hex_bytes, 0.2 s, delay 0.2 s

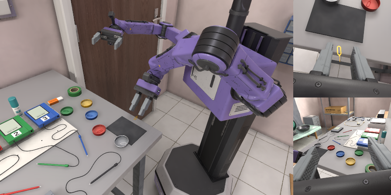R -175 320 840, -19 7 -98, -98 -12 18, 94. L -15 503 591, -41 72 -56, -81 -1 58, 36. Camera 534, 3 59 81, 100 -5 0

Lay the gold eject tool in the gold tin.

8008008008008008000007FF7FF7F38228037EE9D5
